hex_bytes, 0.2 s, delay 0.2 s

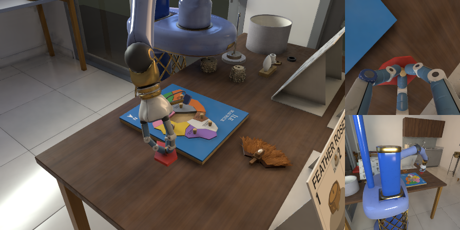R -18 525 580, 26 91 -31, -39 -20 -90, 8, tips 0 -11 146, 12 6 146, -10 5 146. Base. Camera 602, 0 58 81, 100 0 0

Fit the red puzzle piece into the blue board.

80B78D78F7C27C58E8FFF800800800800800800800800800800800800
